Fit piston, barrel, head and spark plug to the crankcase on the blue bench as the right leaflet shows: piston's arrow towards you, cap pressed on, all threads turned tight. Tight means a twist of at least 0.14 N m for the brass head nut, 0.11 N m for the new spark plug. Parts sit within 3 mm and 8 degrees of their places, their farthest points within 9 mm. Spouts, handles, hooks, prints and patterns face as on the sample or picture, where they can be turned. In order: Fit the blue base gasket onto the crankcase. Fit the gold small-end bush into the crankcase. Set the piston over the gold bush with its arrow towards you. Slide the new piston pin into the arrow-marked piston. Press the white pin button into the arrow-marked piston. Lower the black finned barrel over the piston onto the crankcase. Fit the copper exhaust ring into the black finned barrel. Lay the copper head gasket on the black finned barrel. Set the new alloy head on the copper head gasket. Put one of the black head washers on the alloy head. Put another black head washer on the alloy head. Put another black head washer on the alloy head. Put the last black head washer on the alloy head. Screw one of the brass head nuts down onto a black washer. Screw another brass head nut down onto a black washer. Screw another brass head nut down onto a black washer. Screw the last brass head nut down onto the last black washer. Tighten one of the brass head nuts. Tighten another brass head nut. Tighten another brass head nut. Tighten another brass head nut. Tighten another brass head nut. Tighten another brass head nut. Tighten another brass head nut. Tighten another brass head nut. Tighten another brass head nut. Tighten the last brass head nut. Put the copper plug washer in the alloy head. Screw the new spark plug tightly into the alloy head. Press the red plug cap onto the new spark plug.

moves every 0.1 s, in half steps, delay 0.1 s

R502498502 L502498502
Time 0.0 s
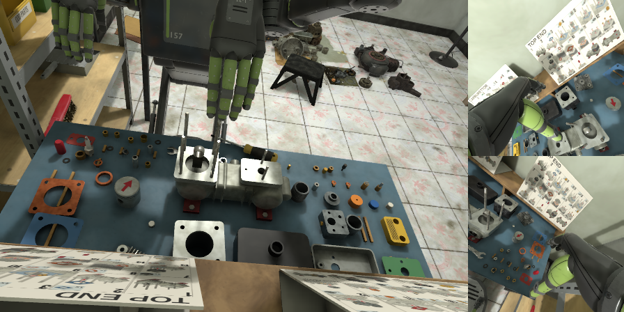C547 R440589398499600500499500400096t515488623i521606624m504606625r487607622l472604602e367564426 L504573352499600500500500600096t515512623i521394624m504394625r487393622l472396602e573541407

B500504500
B500514500
L505498503 B500528500
B500541500
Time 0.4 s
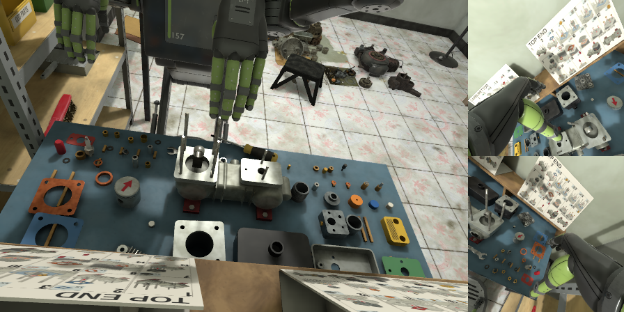C547 R442590398500600500499500400096t515488623i521606624m504606625r487607622l472604602e370564426 L506573352500600500500500600096t515512623i521394624m504394625r487393622l472396602e576541407

B500551500
B501557500
B501558500
B500556500
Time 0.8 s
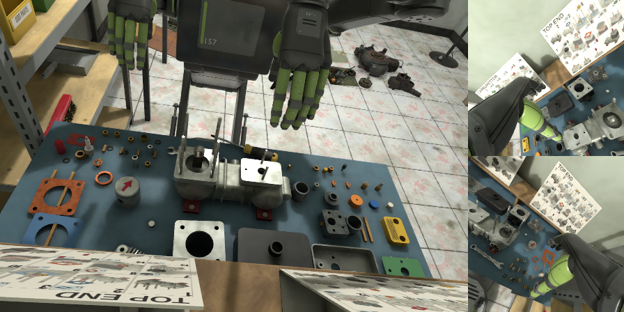C547 R468589397499600500500500400096t515488623i521606624m504606625r487607622l472604602e391563425 L532573351499600500500500600096t515512623i521394624m504394625r487393622l472396602e597541407

B500550500
B500541500
B500529500
B500515500
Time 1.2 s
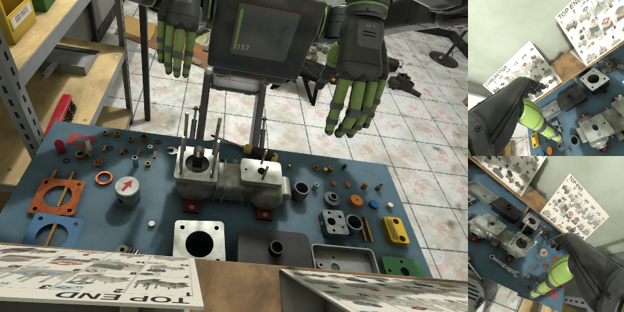C547 R490589397499600500499500400096t515488623i521606624m504606625r487607622l472604602e416564426 L554573351499600500500500600096t515512623i521394624m504394625r487393622l472396602e621541406

hold
hold
hold
hold
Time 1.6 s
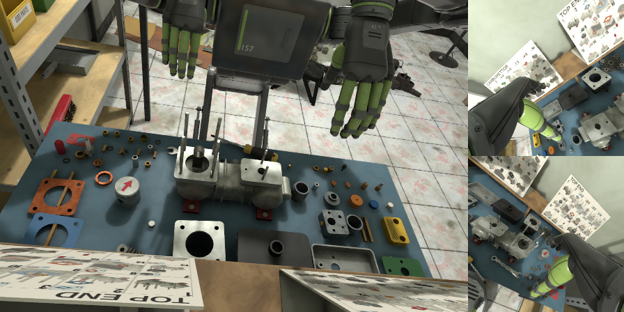C547 R488590397500600500499500400096t515488623i521606624m504606625r487607622l472604602e416564426 L552573351500600500500500600096t515512623i521394624m504394625r487393622l472396602e622541406

R509496502
hold
hold
hold
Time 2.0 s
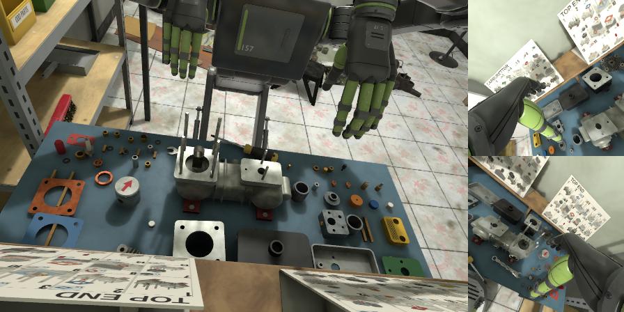C547 R490589397499600500499500400096t515488623i521606624m504606625r487607622l472604602e417564426 L554573351499600500500500600096t515512623i521394624m504394625r487393622l472396602e622541406

hold
hold
R502494502 L502494502
R502486502e500488500 L502486502e500488500
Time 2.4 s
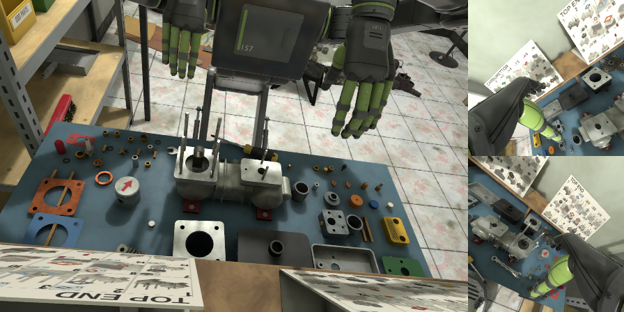C547 R489589397499600500499500400096t515488623i521606624m504606625r487607622l472604602e417564426 L553573351500600500500500600096t515512623i521394624m504394625r487393622l472396602e622541406

R503472504e500472500 L503472504e502474500
R503460504e500460500 L503460504e502462500
R502450502e502456500 L503452504e498456500
R500448502e502456500 L502448502e498456502
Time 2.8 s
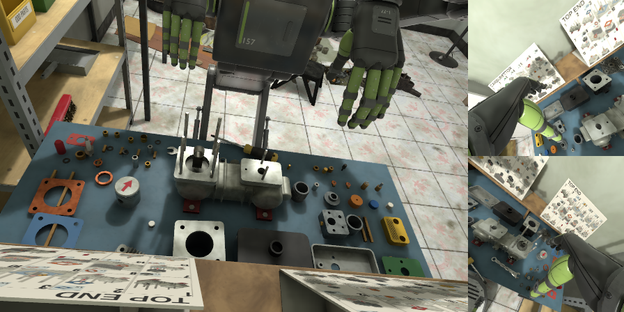C547 R489582397499600500499500400096t515488623i521606624m504606625r487607622l472604602e417558426 L553567351499600500500500600096t515512623i521394624m504394625r487393622l472396602e622536406

R501450504e502458500 L500450502e498458500
R503458504e500460500 L501458504e500460500
R502460502e500462500 L503460504e500460500
R500460502e500462500 L502460502e500462500
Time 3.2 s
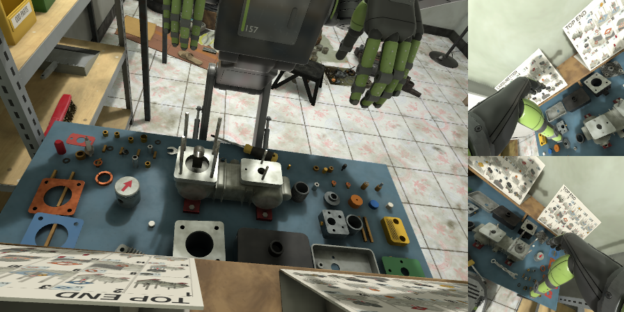C547 R489572397499600500499500400096t515488623i521606624m504606625r487607622l472604602e417549426 L553557351499600500500500600096t515512623i521394624m504394625r487393622l472396602e622527406

R500458502e500460500 L502458502e500462500
R502460502e500460500 L502460502e500462498
R502460502e500460500 L502460502e500460500
R503460504e500462500 L503460504e500460500
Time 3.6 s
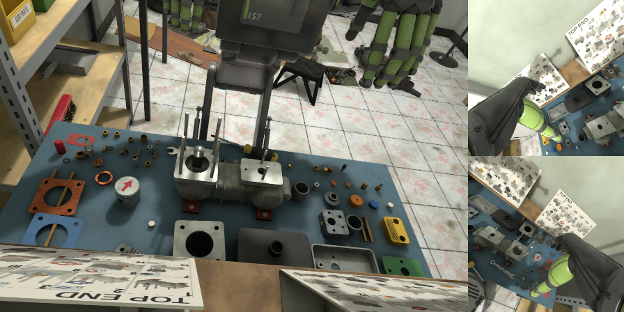C547 R489563397499600500499500400096t515488623i521606624m504606625r487607622l472604602e417538426 L553547351499600500500500600096t515512623i521394624m504394625r487393622l472396602e622516406

R501460504e500462500 L503460504e500462500
R501460504e500462500 L503460504e500462498
R502464502e498464500 L500464502e502462498
R502476502e498470500 L500476502e502468498
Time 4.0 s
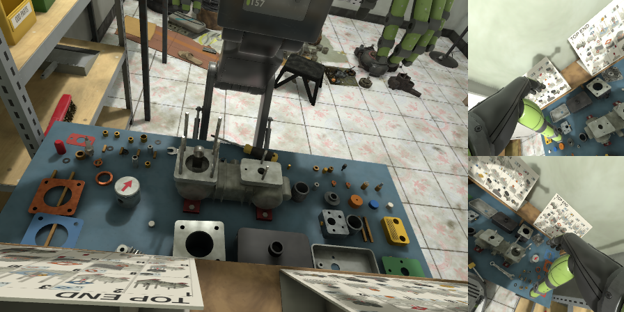C547 R489555397499600500499500400096t515488623i521606624m504606625r487607622l472604602e417532426 L553539351499600500500500600096t515512623i521394624m504394625r487393622l472396602e622509407

R502488502 L502490502
hold
hold
hold
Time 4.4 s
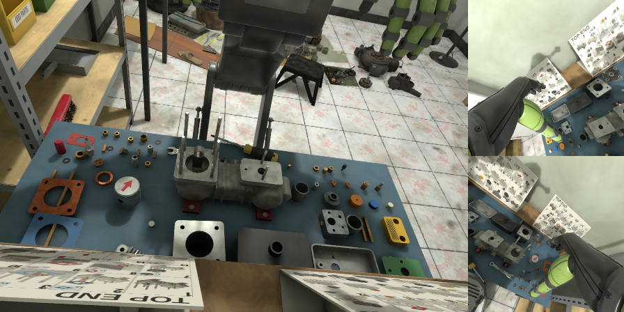C547 R489553397499600500499500400096t515488623i521606624m504606625r487607622l472604602e417528426 L553538351500600500500500600096t515512623i521394624m504394625r487393622l472396602e623505406

hold
hold
hold
R502500502502498500500
R502502502502494500500
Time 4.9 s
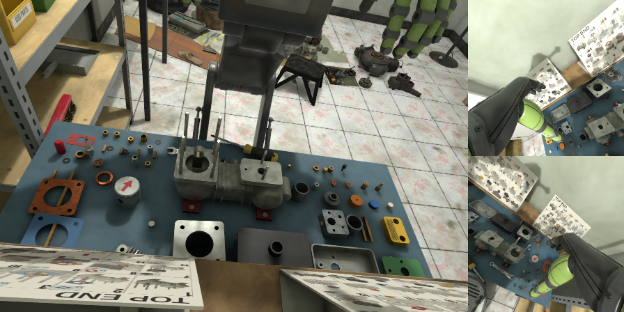C547 R489553397499600500499500400096t515488623i521606624m504606625r487607622l472604602e417528426 L553537351499600500500500600096t515512623i521394624m504394625r487393622l472396602e622505406

R504502499504490501500e500512492
R504504497506488501500
R505506495506486501500e500522488
R505508495506484501500
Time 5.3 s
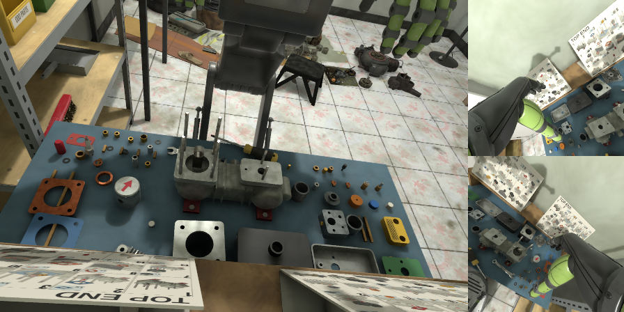C547 R490554397499600503506503400096t515488623i521606624m504606625r487607622l472604602e416530425 L553537351499600500500500600096t515512623i521394624m504394625r487393622l472396602e622505406

R505510493508480500500e498530488
R502510491510478498500e498538488
R502514489510476498500e496540491
R502516489507474496500e497540494
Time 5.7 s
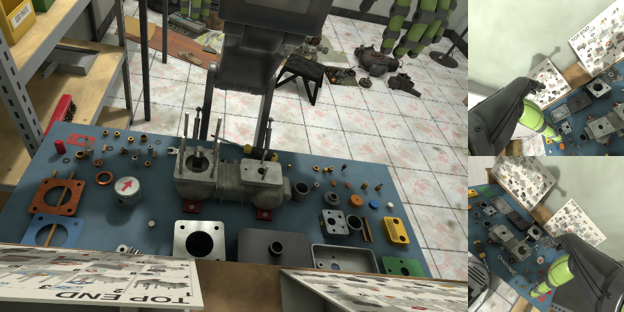C547 R490557394498599511523511403096t515488623i521606624m504606625r487607622l472604602e416539422 L553537351499600500500500600096t515512623i521394624m504394625r487393622l472396602e622505406

R500518488507472496500e495542497
R495520485507472496500e495550497
R493524483507470495500e498552498
R490528482505470495500e496554503 Le500498500
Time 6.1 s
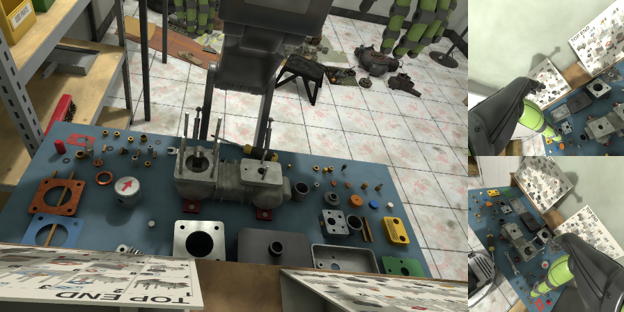C547 R489562391498599517544516411096t515488623i521606624m504606625r487607622l472604602e415549421 L553537351499600500500500600096t515512623i521394624m504394625r487393622l472396602e622505406

R488530480503472493500e496552509
R484534481502472491500e496554513 L503498504
R480536480502472491500e497554515
R476540480500472492500e499552516
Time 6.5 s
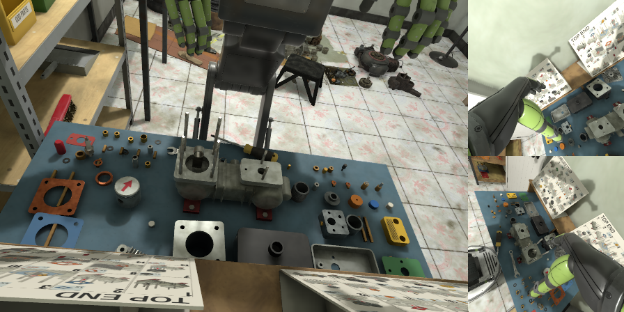C547 R487568387499598519561516422096t515488623i521606624m504606625r487607622l472604602e414558423 L553537351499600500500500600096t515512623i521394624m504394625r487393622l472396602e623505407

R474544481498474492500e496550523
R470548481496476493500e497548527
R466550484495478493500e498546531
R463552487493478493500e497544535
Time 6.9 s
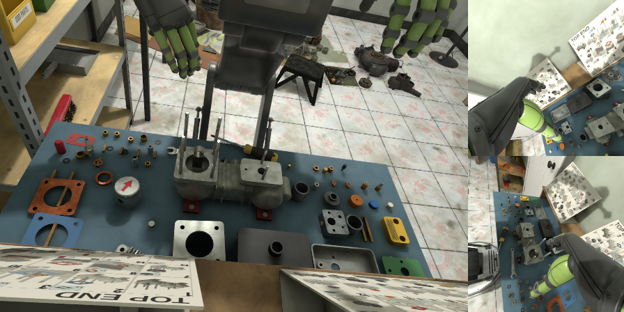C547 R480579381502598519577510438096t515488623i521606624m504606625r487607622l472604602e413571430 L553537351499600500500500600096t515512623i521394624m504394625r487393622l472396602e623505407

R461556487493480495500e497538535
R460556492493482497500e497534535
R456556496491484498500e497530537
R455556499491486498500e498528539
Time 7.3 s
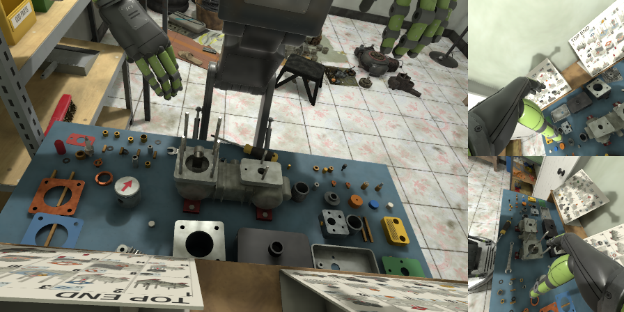C547 R471592378504599514586504449096t515488623i521606624m504606625r487607622l472604602e412579439 L553537351499600500500500600096t515512623i521394624m504394625r487393622l472396602e623505407

R455556501492486500500e499522537
R456554505492488502500e499518537
R456550507492490502500e498514533
R459546510492490502500e498512533
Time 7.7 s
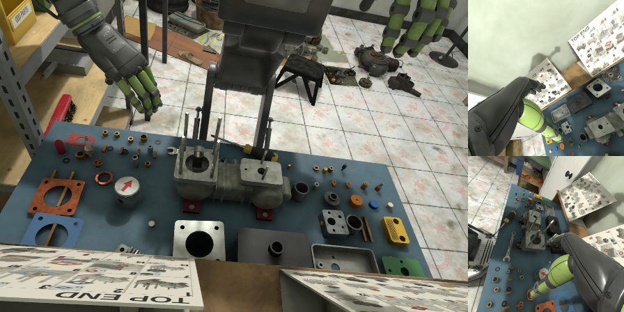C547 R462603378505599509590500457096t515488623i521606624m504606625r487607622l472604602e411582445 L553537351499600500500500600096t515512623i521394624m504394625r487393622l472396602e623505407

R462542512493490504500e498510531
R464538513493492505500e498506529
R466534513495492505500
R470530512494494503500
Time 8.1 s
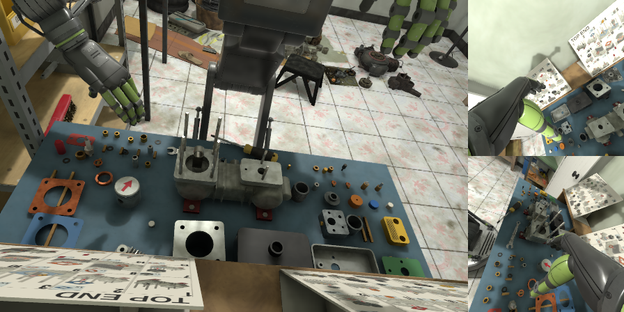C547 R453613379503600504593499463096t515488623i521606624m504606625r487607622l472604602e411584453 L553537351499600500500500600096t515512623i521394624m504394625r487393622l472396602e623505407

R476526511496494503500
R480520510496496503500
R485512509496496503500
R489508508
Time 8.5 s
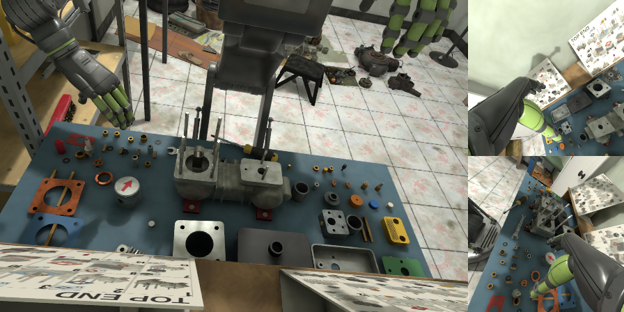C547 R446620381501600500595499467096t515488623i521606624m504606625r487607622l472604602e410585458 L553537351499600500500500600096t515512623i521394624m504394625r487393622l472396602e623505407

R495504505
hold
hold
hold
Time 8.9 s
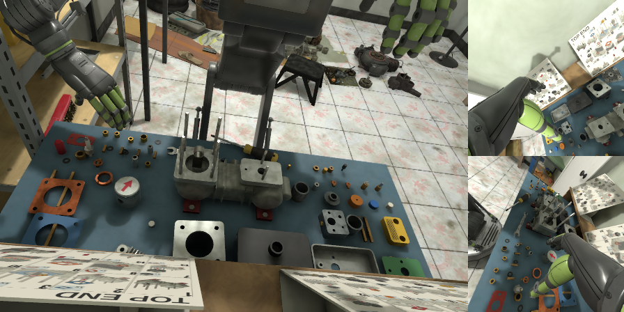C547 R445621381500600500595500468096t515488623i521606624m504606625r487607622l472604602e410585458 L553537351499600500500500600096t515512623i521394624m504394625r487393622l472396602e623505407

hold
R503496504
R505494503
R505494503
R503496504
hold
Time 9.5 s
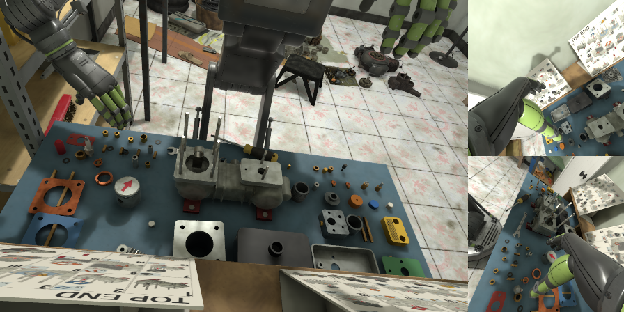C547 R445620382500600500595500468096t515488623i521606624m504606625r487607622l472604602e410585458 L553537351499600500500500600096t515512623i521394624m504394625r487393622l472396602e623505407

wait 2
L501500504
L501508504502502500500
L498518502502506498500e499516486
L494526503503510495500e498524480
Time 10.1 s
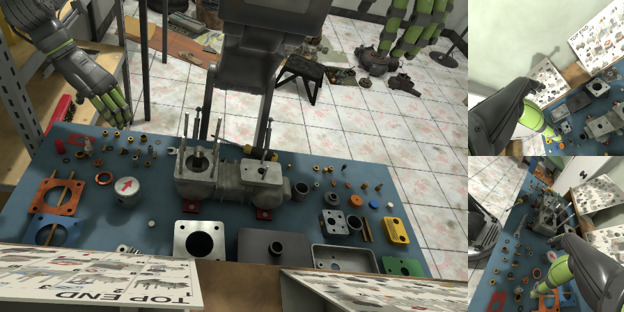C547 R445620382500600500595500468096t515488623i521606624m504606625r487607622l472604602e410584458 L553539351500600501502499600096t515512623i521394624m504394625r487393622l472396602e623506405

L493536505505512493500e498528478
L491546508505516493500e497536476
L488554511505520493500e499544472
L487560515507522493500e498552470
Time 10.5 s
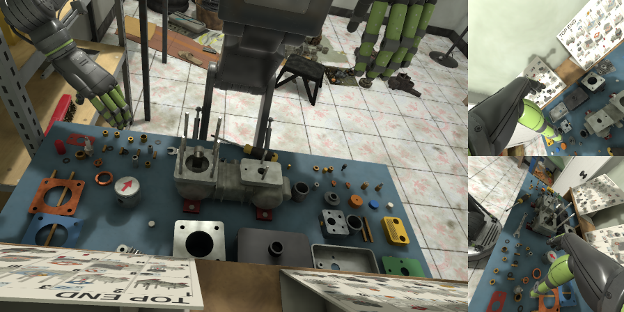C547 R445621382500600500595500468096t515488623i521606624m504606625r487607622l472604602e410585458 L551548352505600504512495599096t515512623i521394624m504394625r487393622l472396602e622511402

L487564517507524493500e496558468
L485570519507526495500e498566470
L484572523507528496500e499574472
L483574530507528496500e497584472
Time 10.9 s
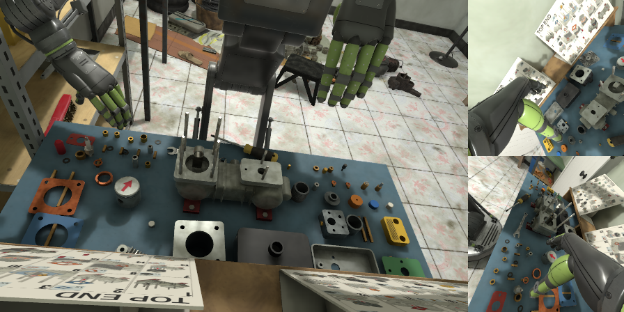C547 R445620382500600500595500468096t515488623i521606624m504606625r487607622l472604602e410584458 L547563356512599508530489595096t515512623i521394624m504394625r487393622l472396602e622524395

L484574534506530497500e495588476
L485572536504530499500e501594484
L487570537504528501500e500598490
L489568539503528504500e500600498
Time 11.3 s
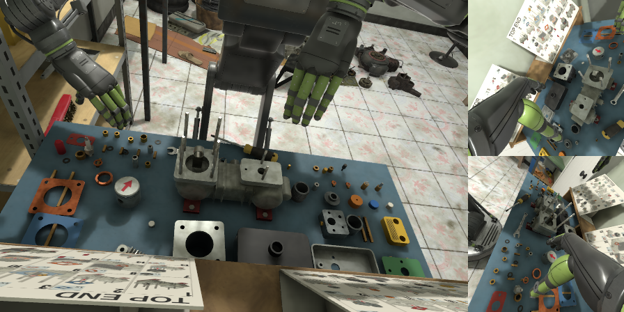C547 R445620382500600500595500468096t515488623i521606624m504606625r487607622l472604602e410584459 L543579362515598509550485585096t515512623i521394624m504394625r487393622l472396602e622543390

L490564541501526506500e497602505
L492558542502524508500e503602514
L496554542502522508500e500602520
L499548539500518508500e501600528
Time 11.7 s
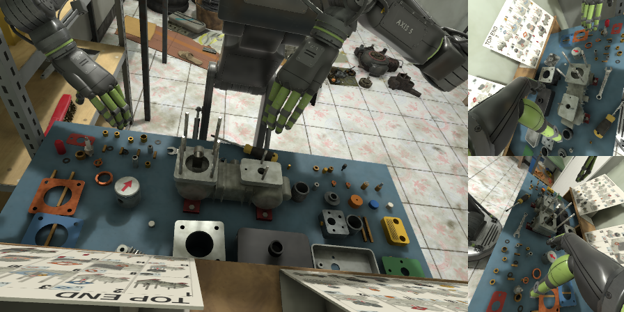C547 R445620382500600500595500468096t515488623i521606624m504606625r487607622l472604602e410584459 L540594371512599507566486574096t515512623i521394624m504394625r487393622l472396602e622566391

L502546540498516509500e499594535
L505540538498514509500e500588541
L509536535498510509500e501582545
L510534533497508507500e499574547
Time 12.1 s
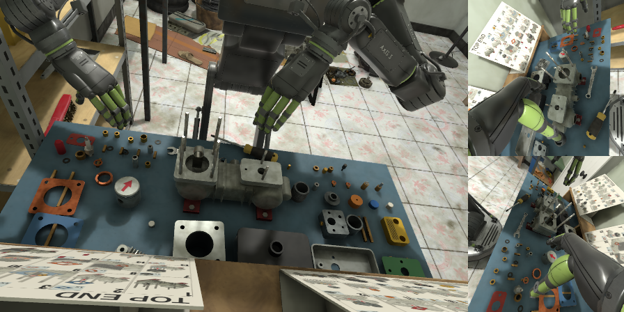C547 R445620382500600500595500468096t515488623i521606624m504606625r487607622l472604602e410585458 L540603379507600505575492566096t515512623i521394624m504394625r487393622l472396602e623586399

L512530532497506507500e499566549
L514526530497502507500e500558551
L517524525497500505500e499552549
L517520523e499546545
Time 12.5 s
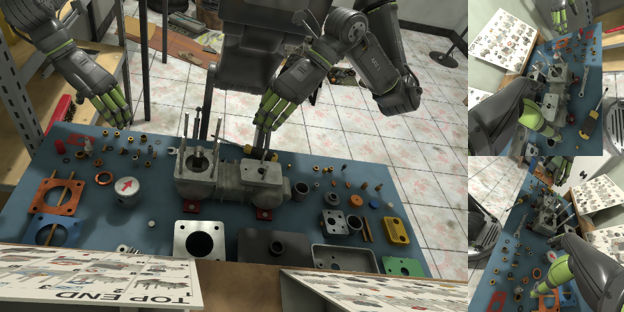C547 R445620382500600500595500468096t515488623i521606624m504606625r487607622l472604602e410585458 L543611386502600502577498563096t515512623i521394624m504394625r487393622l472396602e623604413

L516518521498500502500e500538543
L516514517498500502500e501530538
L515512515e500524533
L513508512498500500500e499518527
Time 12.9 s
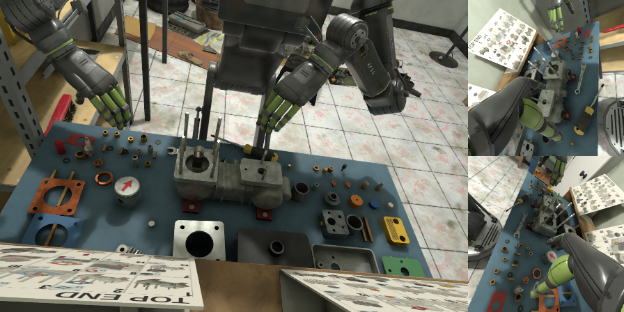C547 R445620382500600500595500468096t515488623i521606624m504606625r487607622l472604602e410585458 L546615390500600501577499563096t515512623i521394624m504394625r487393622l472396602e623611421

L508506511e500514520
L505504507e500508510
L505500503500498500500
hold
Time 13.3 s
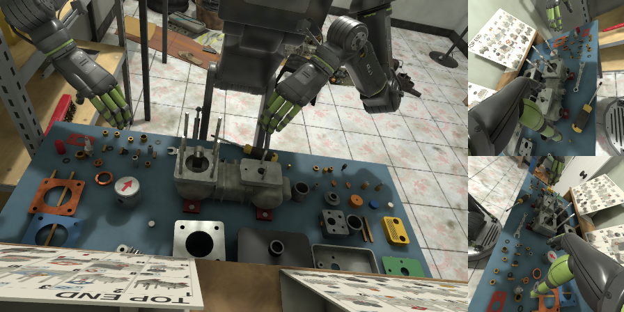C547 R445620382500600500595500468096t515488623i521606624m504606625r487607622l472604602e410585458 L547616391500600500577500564096t515512623i521394624m504394625r487393622l472396602e623613424

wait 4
L503498504
hold
L503498504
hold
hold
hold
Ri499500500m500491500r500498500
Ri497500500m500470494r500475500l501490505
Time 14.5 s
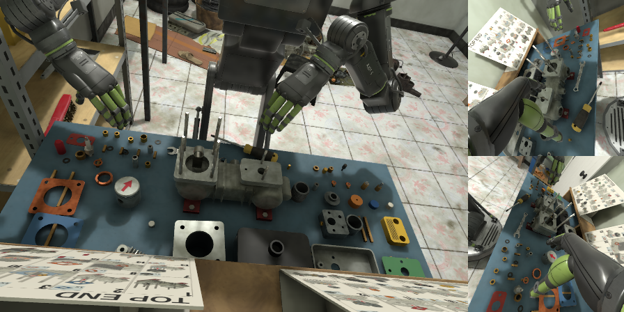C547 R445620382500600500595500468096t515488623i521606624m504606625r487607622l472604602e410585458 L547616391500600500577500564096t515512623i521394624m504394625r487393622l472396602e623613425

Ri495500500m501448474r501445484l504460505
Ri495500500m502451454r502442458l507438483
Rm502472459r502465448l506450456
Rm501492477r501489468l503479457
